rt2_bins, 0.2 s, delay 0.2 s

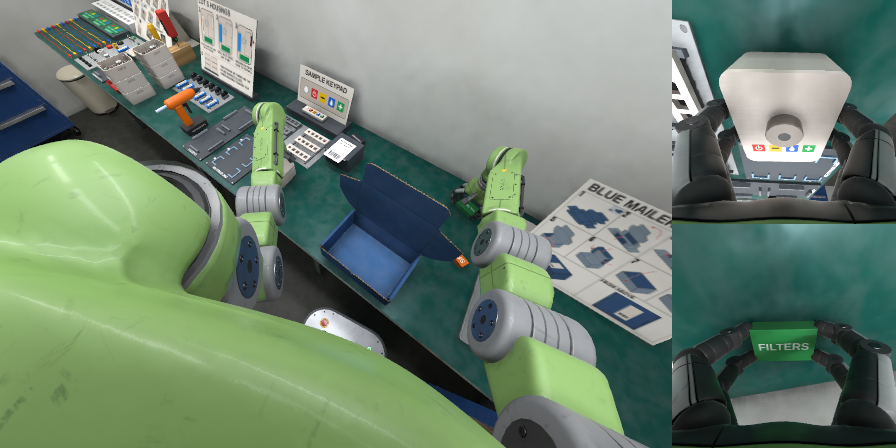R 711 -194 17, 12 -7 -99, 47 88 0, 63, tips 19 -40 142, 18 39 142, -18 39 142, -18 -40 142. L 524 525 39, 2 20 -98, -100 10 0, 95, tips 18 56 147, 18 -55 147, -18 -55 147, -18 56 147. Base. Camera 92 31 720, 41 22 -88, 46 -89 0

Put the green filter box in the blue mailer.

0 128 128 155 128 128 130 157 128 128 128 128 128 128 128 128 128 128 128 128 128 127 153 128 128 128 92 128 128 128 128 128 128 128 128 128 128 128 128 128 128 128
